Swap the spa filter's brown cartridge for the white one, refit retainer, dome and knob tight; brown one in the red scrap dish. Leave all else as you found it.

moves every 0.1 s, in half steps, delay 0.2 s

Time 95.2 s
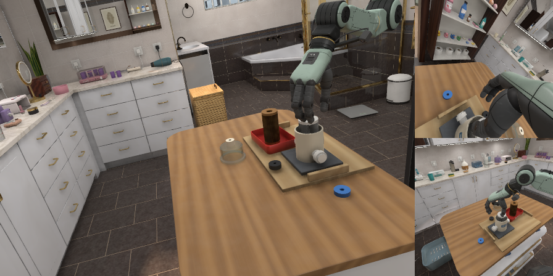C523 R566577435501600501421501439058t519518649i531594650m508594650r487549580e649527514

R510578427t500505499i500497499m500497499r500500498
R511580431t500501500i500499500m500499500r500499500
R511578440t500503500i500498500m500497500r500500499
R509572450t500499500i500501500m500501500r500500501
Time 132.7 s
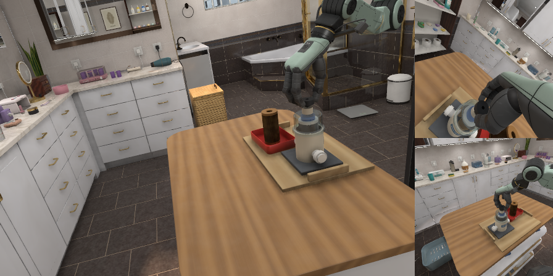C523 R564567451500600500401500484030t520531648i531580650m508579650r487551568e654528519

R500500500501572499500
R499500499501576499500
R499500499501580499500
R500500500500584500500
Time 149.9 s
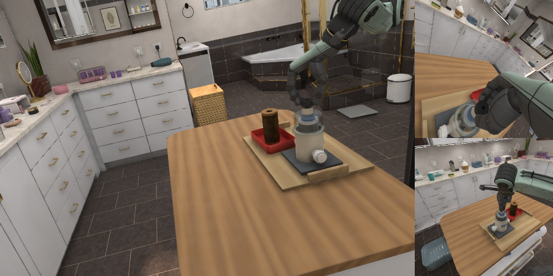C523 R564567451499600500433499574030t519531648i531580650m508580649r486551568e641522499

R500500503500440497500i500501500m500501500
R500500503499420499500t500499500i500501500m500501500
R501500501500420500500i500502500m500502500
R501500501500424500500t499496499i500506500m500505500r500499501
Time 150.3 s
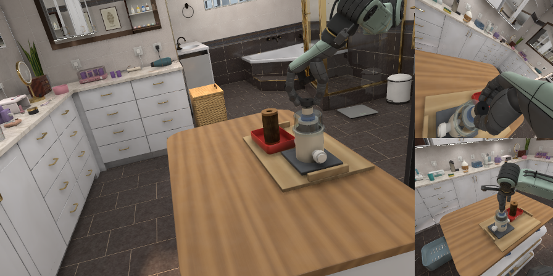C523 R564567451500600500412500547034t520528649i531581650m508582649r486551568e646525506

R500502500499426501500t499494500i500507500m500507500r500498506
R500502500497430500500i500506500r501497508
R501500501497434500500r501498508
R501500501499436501500t500499500r501499506
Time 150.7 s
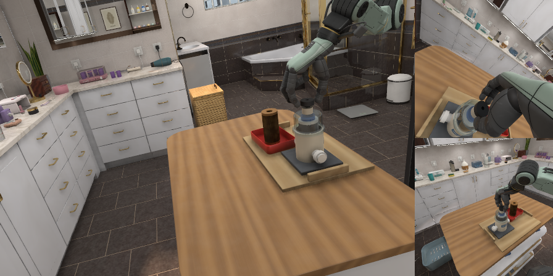C523 R564567451500600501400500500044t519524648i531587650m508587649r486550571e652528515

R500502500500438500500r500500504
R499500499499440499500
R500500500497440500500
R500500500497440500500r500500501
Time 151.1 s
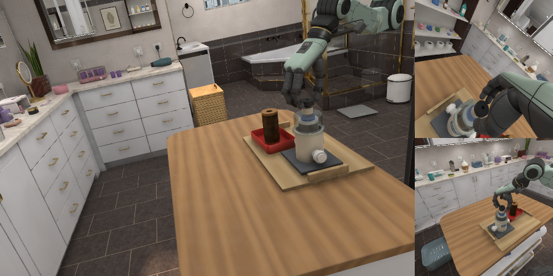C523 R564567451500600501414501448047t519523648i531589650m508589649r487548579e654528521

R500500500500440500500
R500498500500438500500
R500500500499438499500
R499500501499434499500
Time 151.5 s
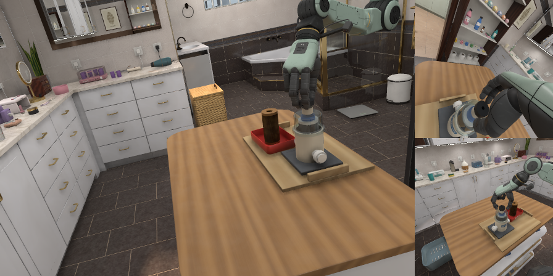C523 R564567451500600500447500415047t519523648i531589650m508589649r487548580e649528521

R499502501501430499500
R500500500501426499500
R500500500501420499500
R500500500499414499500
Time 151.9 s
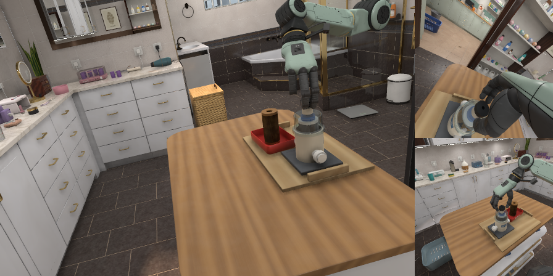C523 R564567451499600500490500401047t519523648i531589650m508589649r487548580e641526518

R500500500500412497500t500503500i500497500m500497500
R499500501501412499500t500507500i500494500m500494500
R500498500501420499500t500510500i500491500m500491500
R501498499501454499500t500510500i500490500m500490500
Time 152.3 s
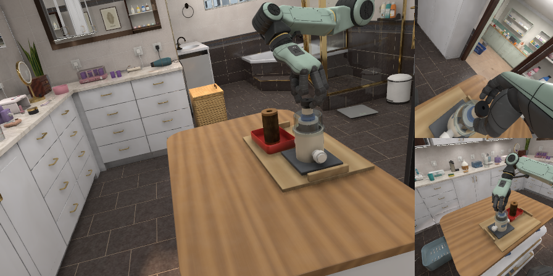C523 R563567451499600499559500419042t519525648i531587650m508587649r487548580e620517509

R503498500501496499500t500502500i500499500m500499500r500500499
R501500501501542499500t500505498i499500499m500500499r500500497
R501502501501576499500t501511497i499498499m500498498r500500496
R501500501500588500500
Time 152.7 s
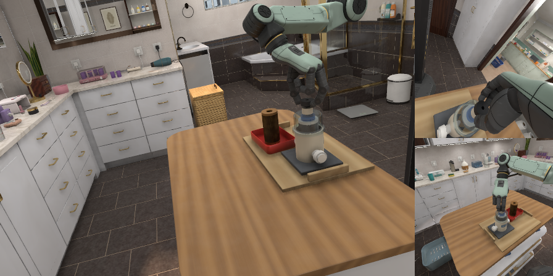C523 R563567451500600500564500423033t519530649i531582650m508581649r487548579e618515508

R503498500500588500500t502510498i499494499m500495499r500500496
R503500500501584501500
R501500499500580503500t503510498r500500497
R501500499499578501500m500495499r500501497
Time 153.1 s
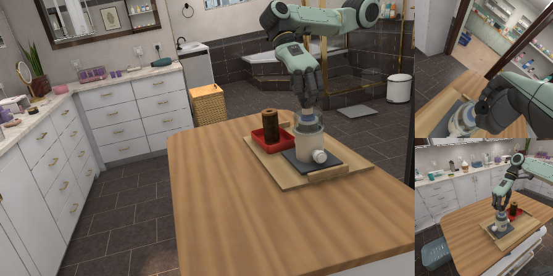C523 R563567452501600500512500401030t518532648i530582650m508581649r487548574e630522514

R501500499499574501500t502511498r500501497
R501498499501568501500
R501500499501564501500t502511498r500501497
R501500499500562503500
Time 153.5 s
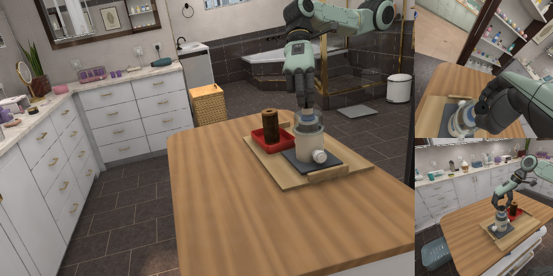C523 R564567452501600500452501412030t519532648i530581650m508580649r487549570e648528520

R500498500499562501500
R500500500500560500500r500502499
R499500499501560501500
R499500499501560501500
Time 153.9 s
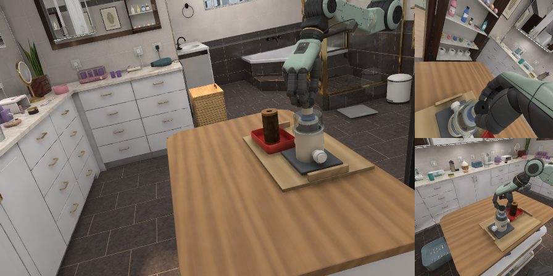C523 R564567452501600500418500443030t519532648i530581650m508580649r487551568e654529522

R500500500501562501500
R499500499500564500500
R499500499500562500500
R499500499501566501500
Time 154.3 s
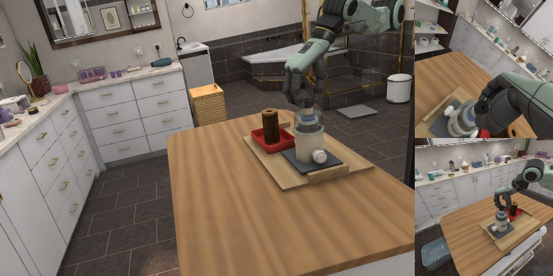C523 R564567451500600500401500487030t519532648i530581649m508580649r487552568e654528519

R499500499503572500500
R499500499501578499500
R497500500501582499500
R499500501501584499500
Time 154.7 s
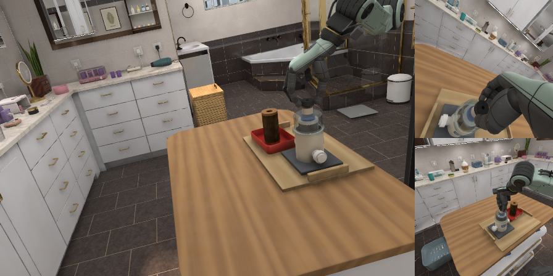C523 R564567451500600500408500540030t519531648i530581649m508580649r487552568e648526509

R499500501501564499500t501506499i500498500m500498500
R499500501501528499500t500501500i500501500m500501500
R499500501501484499500t500499500
R499500501500444500500i500501500m500501500
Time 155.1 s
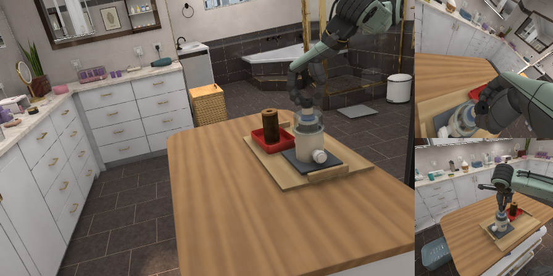C523 R564567451500600500435500576031t518531649i530581650m508580650r487552568e640521498

R500500503500422500500t500499500i500501500m500501500
R501500501500420500500i500502500m500501500
R501500501500422500500t500496500i500505500m500505500r500500501
R500500500499426499500t500494500i500507500m500508500r500498505
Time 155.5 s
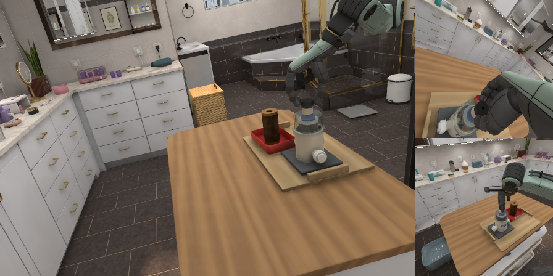C523 R564567451500600501406500535035t519529649i530583650m508582650r487552568e648526509

R500502500497430500500r500497508
R500500500499434501500r500497508
R501500501499436501500r500499506
R501500501497438500500r500500504
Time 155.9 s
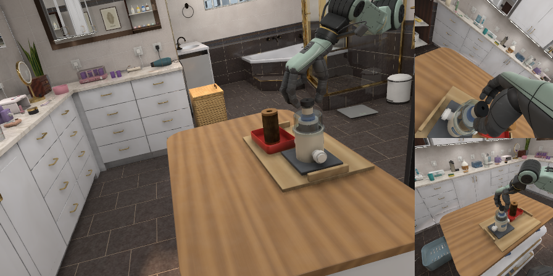C523 R564567451500600501401500488047t519523649i530589650m508589650r487549574e653528517

R500500500497440500500r500500503
R500500500500440500500
R500502500500440500500
R499500501499440499500
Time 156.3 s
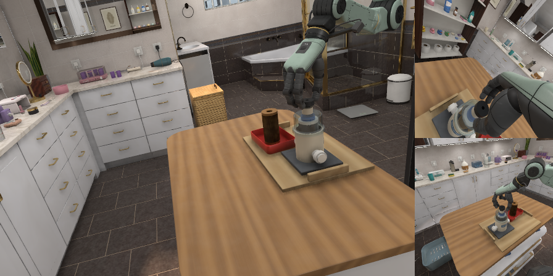C523 R564567451500600500420500440048t519523649i530590650m508590650r487549579e654529522

R499498501499438499500
R500500500500438500500
R500500500500434500500
R500500500499430499500
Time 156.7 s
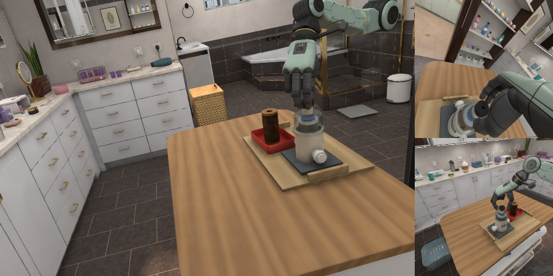C523 R564567451500600500456500410048t519523649i530590650m508590650r487549580e647527520

R497500500499428499500
R499500501501422499500
R500500500501414499500
R500500500501410499500t501504500i500498500m500497500
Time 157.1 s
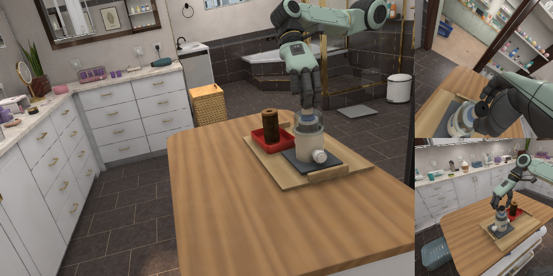C523 R564567451499600499503499400048t519523649i530590650m508590650r487549580e638525517

R500500500501412499500t501507500i500494500m500494500
R500498500501418499500t500510500i500491500m500491500
R500496500501448499500t500510500i500489500m500490500
R500498500501482499500t500502500i500499500m500499500
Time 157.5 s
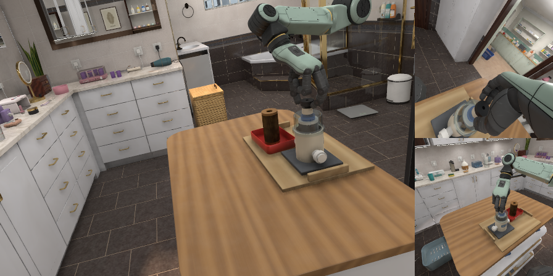C523 R564568451499600499564500423040t520527649i530586650m508586650r487549580e620517509

Rt500505498i500500499m500500499r500500498
Rt500510497i499498499m500498498r500500496
Rt500507498i500499500m500498499
R501500499500502500500t501505499r500500496
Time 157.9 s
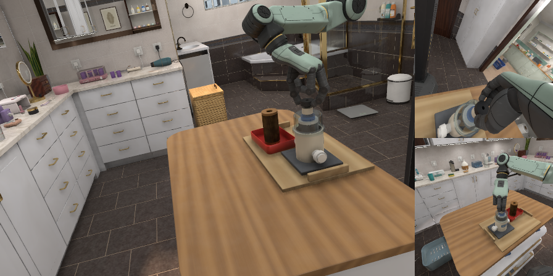C523 R564567451500600500575500434031t519531648i530582649m508582649r487549578e614513505

R501498499500510500500t501505499r500500497
R501500499500540500500t501506498i500498499r500500497
R503500500500572500500t501508498m500497499r500501497
R503500503500586500500t501510498i499497499r500501497
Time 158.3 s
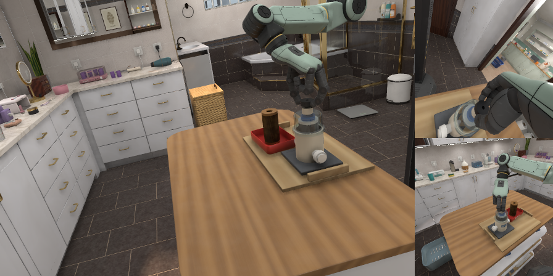C523 R563567451500600500565500424031t519531648i531582650m508581649r487549573e617515507

R503500500500588500500r500501497
R501498499500586500500t502511498i499495499m500496499r500501497
R501498499499582501500r500501497
R501500499500578503500m500495499
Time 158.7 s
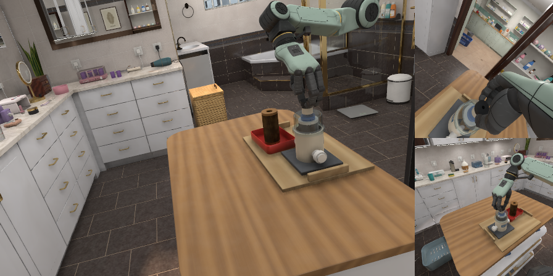C523 R563567452501600500506500400030t519532648i530582649m508581649r487550570e634524516

R501498499501572501500r500501499
R501498499499568501500
R501500499499564501500
R500498500501562501500
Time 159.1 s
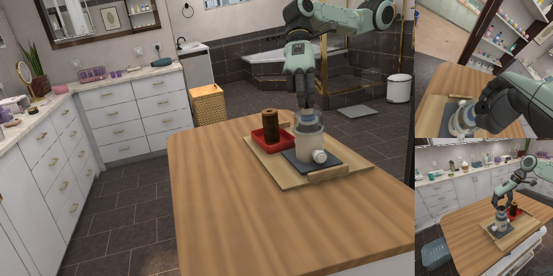C523 R564567451501600500453500412030t519532648i530581649m508580649r487551568e648528520

R499500499501562501500
R500500497500560503500
R500498500500560503500
R499500499500560500500
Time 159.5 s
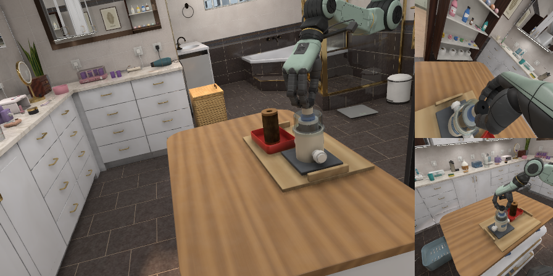C523 R564567451500600500418500443030t519532648i531581649m508580649r487551568e654529522

R499500499500560500500
R499498499501562501500
R499500499503564500500t503511498i499495499
R499500499501568499500
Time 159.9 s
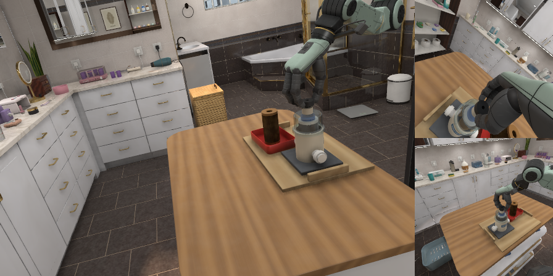C523 R564567451500600499401500485030t519532648i531581649m508580649r487551568e654528519

R497500500500572500500
R497500500500576500500
R499500499501580499500
R499500499503584497500
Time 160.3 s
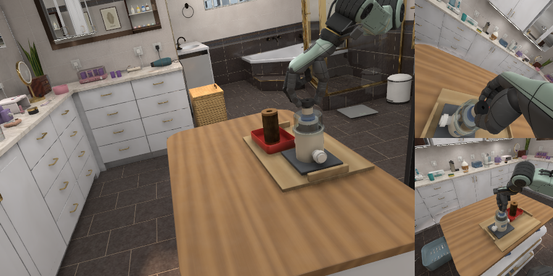C523 R564567451500600499408500539030t520531648i530581649m508580649r487551568e648526509

R497500500503568500500t501507499i500497500m500498500
R497500500503532500500t500501500i500499500m500499500
R499498501501490499500t501500500i500501500m500501500
R499500501500448497500t501499500
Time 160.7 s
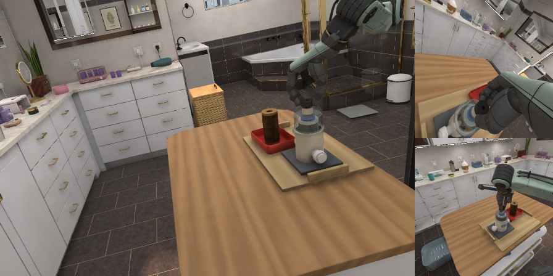C523 R564568451499600500434499576031t518531649i531581650m508580650r487551568e640521498

R499500501500422497500t501499500i500502500m500501500
R501500501500418500500m500501500
R501500501499422501500t499496500i500505500m500505500
R500500503499426501500t499493499i500507500m500508500r500498505
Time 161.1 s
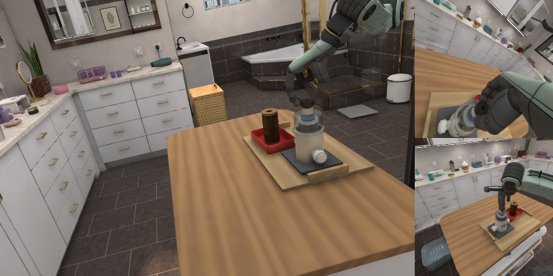C523 R564567451501600500407500536035t520528649i530583650m508581649r487551568e648526509

R501500501500430500500t499494500r500497508
R500502500500434500500t500497500r500497508
R500502500499438501500r500499507
R501500501499438501500
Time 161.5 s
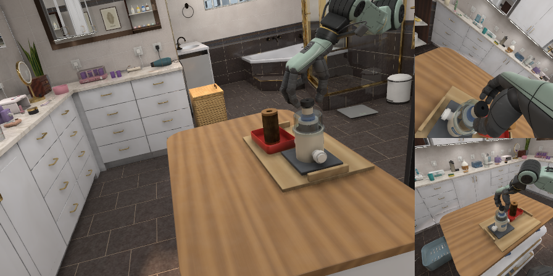C523 R564567451500600501401500483048t519522649i531589650m508589649r487548575e653528518

R501500501499440499500
R500500500499440499500r500500501
R499500501497440500500r500500501
R499500501499440501500
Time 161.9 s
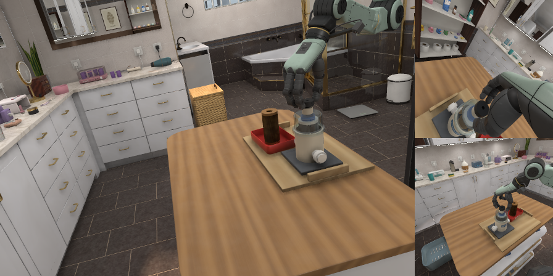C523 R564567451500600501419500441048t519522649i531590650m508589649r487548579e654528521

R500500500500438500500
R500500500501438499500
R499500501499434499500
R499500501499430499500
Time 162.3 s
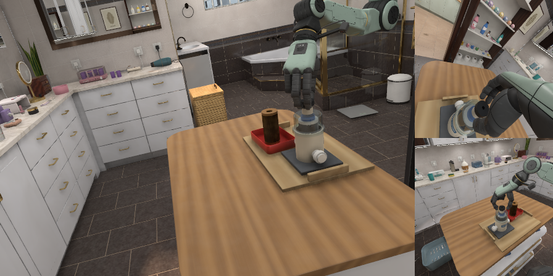C523 R564567451499600500455500411048t519522649i531590650m508589649r487548580e647528520

R499500501501428499500
R500500500501422499500
R500500500501416499500
R500500500501412499500t500503500i500498500m500498500
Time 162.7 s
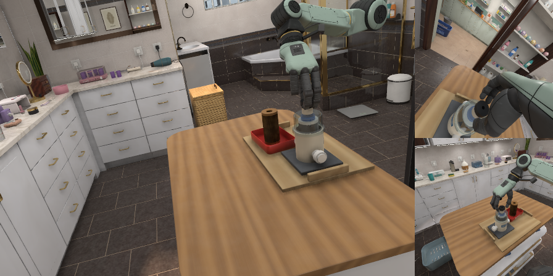C523 R564568451499600500509500400048t519522649i531590650m508589649r487548580e634524516

R500500500501410499500t500507500i500495500m500494500
R500498500501414499500t500510500i500492500m500491500
R501498499501446499500t500511500i500490500m500489500
R500498500501488499500t500501500i500500501m501500500
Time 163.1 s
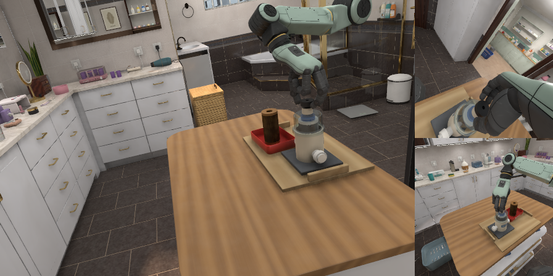C523 R563568451499600499569500427037t520528649i531585650m508584650r487548580e617515507

R501500501501534499500t500504499i500501500m500500499r500500498
R501502501501570499500t500509497i499499499m500499498r500500496
R503500503500586500500t501512497i499496499m500496499
R503500500500588500500t502512497i500494499m500494499r500500496
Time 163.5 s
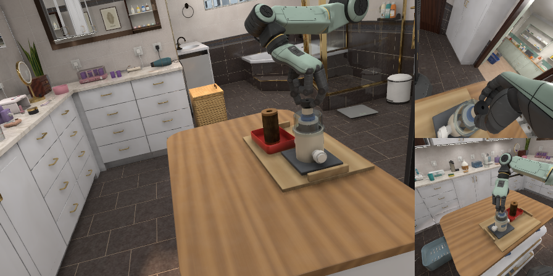C523 R563567451500600500561500421033t519531649i531583650m508582649r487548579e617515507

R504500499500588500500r500500497
R504500499500582500500i500494499r500500497
R501500499499578501500r500501497
R501500499499574501500t503511498r500501497
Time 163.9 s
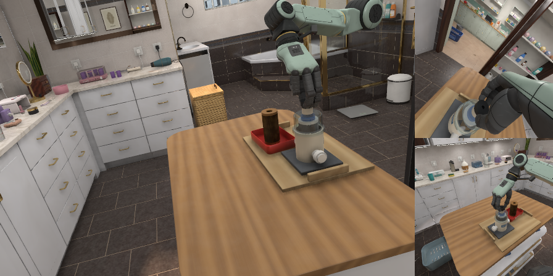C523 R563568452501600500493500400030t518532648i531582650m508581649r487548573e637525517

R501498499501568501500
R501500499501564501500t503512498r500501497
R501500499500562503500
R501500499499562501500
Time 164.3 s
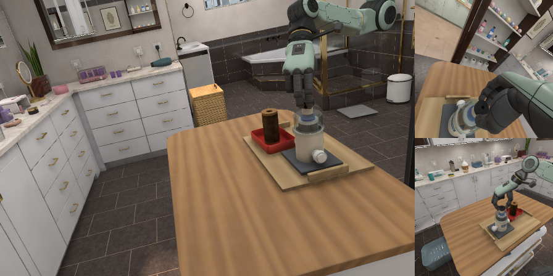C523 R563568452501600500444501417030t518532648i531581650m508580649r487549570e649528521

R501500499500562500500t503512497r500502498
R500500497501560501500
R500500497501560501500
R500500497500562500500
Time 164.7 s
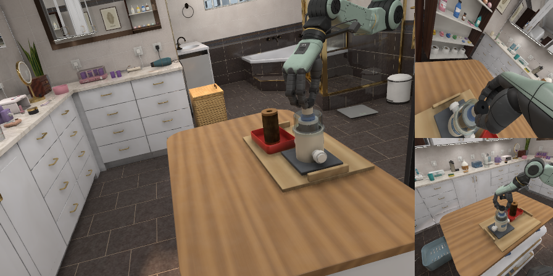C523 R564568452500600500413500451030t519532648i531582650m508580649r487552567e654529521

R500500497500564500500
R499500499501564501500
R499500499501568501500
R499500499501574501500
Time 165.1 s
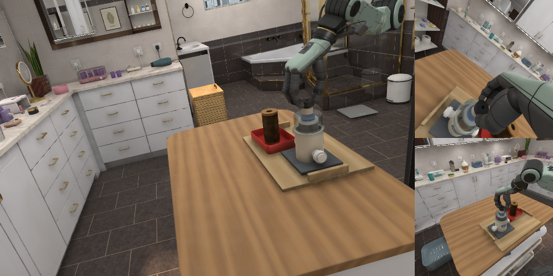C523 R564568452501600499401500490030t519532648i531582650m508580649r487552567e654528519

R497500497501576499500
R497500497501580499500
R499500499501584499500
R497498500501572501500t502507498i499497499m500497499
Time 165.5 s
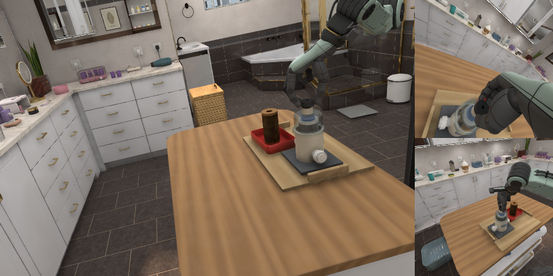C523 R564568451500600499414501551030t519532648i531581650m508580649r487552567e646525506

R497498500503538500500t500501500i500499500m500499500
R497498500501496499500t501500500i500501500m500501500
R497498500500452500500t501500500
R500500500500424500500t501500500i500502500m500502500
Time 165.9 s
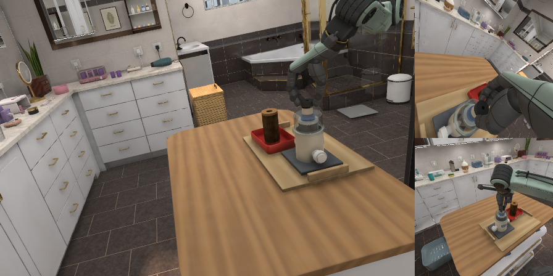C523 R564568451500600500431500573032t518530648i531582650m508580649r487552567e641522499

R501500501500420500500t500499500i500502500
R500500503499424501500t499497500i500505500m500505500
R499500501499426501500t499493500i500507500m500507500r500498505
R500500500499430501500t500494500i500505500r500498506
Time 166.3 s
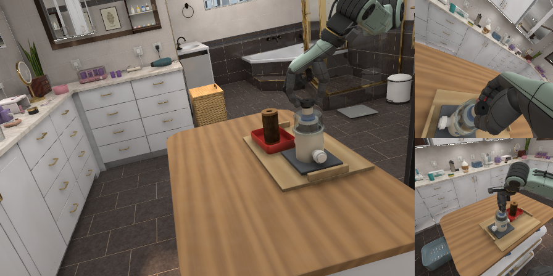C523 R564568451501600501403501524036t519528649i531584650m508583649r487552567e649527512

R500500500499434501500m500504500r500499506
R501500501499438501500r500499507
R501498501499438501500r500499506
R500500500499440501500r500499505
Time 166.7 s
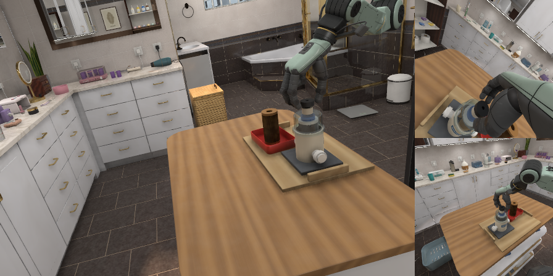C523 R564568451500600501404500473048t519523649i531589650m508589649r487550574e654528520

R499500499497440500500
R500500500499440499500
R499500501500440500500
R499500501500440500500
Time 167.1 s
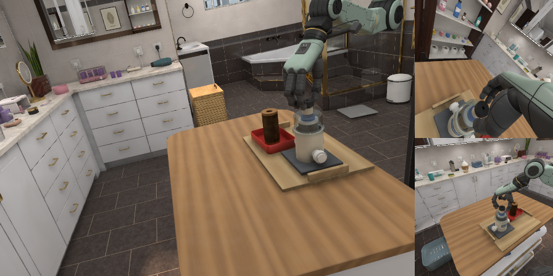C523 R564568451500600500426500433048t519522649i531589650m508590649r487549579e653528522

R500500500500440500500
R500500500500438500500
R499500501500432497500
R499500501500428497500
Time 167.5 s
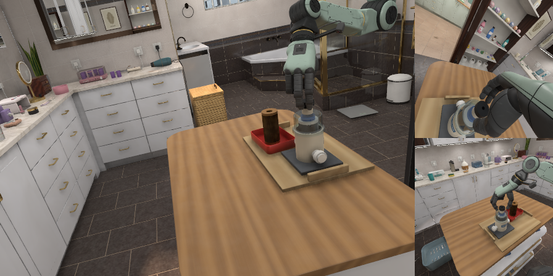C523 R564568451499600500464500407048t519522649i531589650m508590649r487549579e646527520

R499500501500424500500
R500500500500416500500
R500500500501412499500t500502500i500498500m500499500
R500500500501412499500t500506500i500495500m500495500
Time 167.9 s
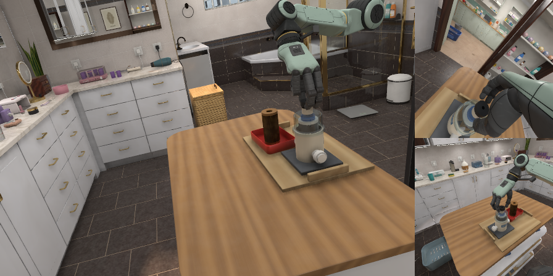C523 R564568451499600499523500403048t519522649i531589650m508590649r487549579e630522514

R500500500501412499500t500509500i500492500m500492500
R500498500501436499500t500511500i500490500m500489500
Rt500501500i500499500m500499500
Rt501504499i499499500m500500499r500500499
